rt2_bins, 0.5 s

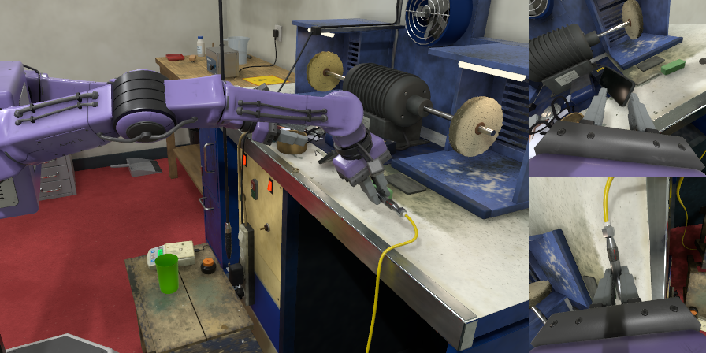R 764 -393 896, 51 0 -86, -86 1 -51, 15. L 739 -100 935, 92 -26 -31, -38 -81 -46, 39. Camera 230 -1045 1301, 36 84 -41, 92 -40 1

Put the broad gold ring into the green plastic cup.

0 128 128 128 128 128 128 254 106 133 116 113 199 133 148
